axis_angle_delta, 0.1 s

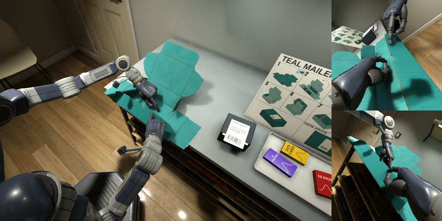R 466 -137 844, 33 27 -90, 70 58 43, 0, tips 33 78 95, 28 116 119, 6 40 64, -10 37 59, -22 37 55. L 567 -3 824, 2 -10 -100, -16 98 -10, 0, tips 33 -78 94, 28 -110 121, 6 -40 64, -10 -38 58, -22 -37 55. Base. Camera 234 -447 1505, 42 42 -80, 68 -74 -3

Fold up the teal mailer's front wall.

right position: -3.0 -0.4 0.7; rotation: -0.17 0.48 0.86 2.3; thumb: 0.0 0.0 0.0; index: -0.1 0.1 -0.1; middle: 0.0 0.0 0.0; ring: 0.0 0.0 0.1; little: 0.0 0.0 0.0
left position: -0.1 0.2 -1.0; rotation: 0.99 0.13 -0.09 2.6; thumb: 0.0 0.0 0.0; index: 0.0 1.1 0.3; middle: 0.0 0.0 0.0; ring: 0.0 0.0 0.0; little: 0.0 0.0 0.0
base: 0.0 0.0 0.0
